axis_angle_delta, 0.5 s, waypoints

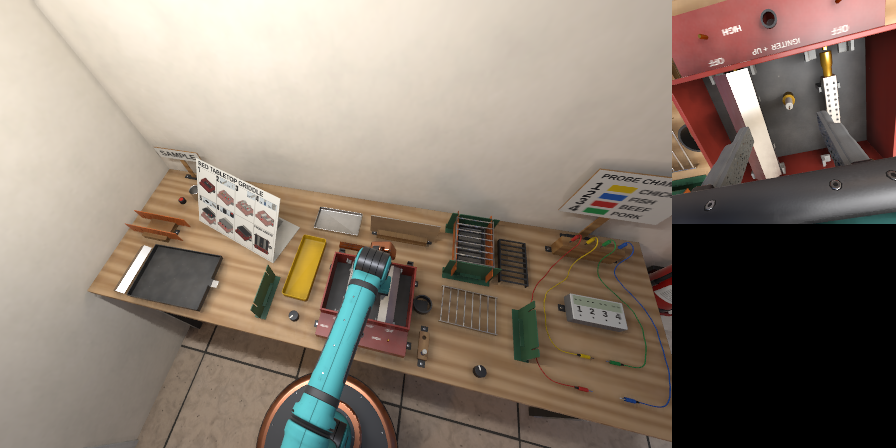R 509 -18 1013, 0 0 -100, -11 99 0, 70. Base. Camera 207 -84 1957, 46 23 -86, 35 -94 -7

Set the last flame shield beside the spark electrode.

position: 0.0 0.0 -0.1; rotation: 0.72 -0.48 -0.51 0.2; gripper: 7.0
base: -1.4 13.6 0.0
